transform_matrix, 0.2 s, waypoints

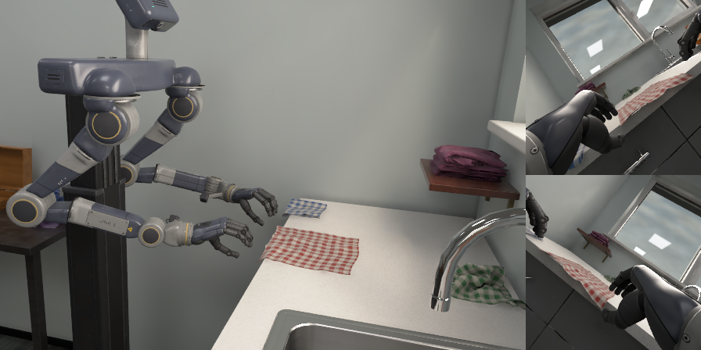R 370 -78 936, 72 26 -64, 61 22 76, 36, tips 15 21 124, 21 72 125, 4 72 125, -12 73 122, -28 75 109. L 371 179 933, 71 -26 -65, -61 22 -76, 36, tips 15 -21 125, 21 -72 125, 4 -72 125, -13 -73 122, -28 -74 109. Base. Camera 690 -1188 1442, -23 94 -25, 97 25 5
right matrix: -0.342 0.605 0.719 0.370 0.940 0.221 0.261 -0.078 -0.001 0.765 -0.644 0.936; gripper: 0.036; thumb: 0.015 0.021 0.124; index: 0.021 0.072 0.125; middle: 0.004 0.072 0.125; ring: -0.012 0.073 0.122; little: -0.028 0.075 0.109
left matrix: -0.346 -0.612 0.711 0.371 -0.938 0.222 -0.265 0.179 0.004 -0.759 -0.651 0.933; gripper: 0.036; thumb: 0.015 -0.021 0.125; index: 0.021 -0.072 0.125; middle: 0.004 -0.072 0.125; ring: -0.013 -0.073 0.122; little: -0.028 -0.074 0.109
base: 0.000 0.000 0.000

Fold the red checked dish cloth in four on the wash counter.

right matrix: -0.342 0.605 0.719 0.373 0.940 0.221 0.261 -0.076 -0.001 0.765 -0.644 0.930; gripper: 0.052; thumb: 0.015 0.013 0.124; index: 0.021 0.080 0.125; middle: 0.004 0.080 0.125; ring: -0.012 0.081 0.122; little: -0.027 0.082 0.109
left matrix: -0.346 -0.612 0.711 0.372 -0.938 0.222 -0.265 0.178 0.004 -0.759 -0.651 0.931; ring: -0.012 -0.073 0.122; little: -0.028 -0.075 0.109
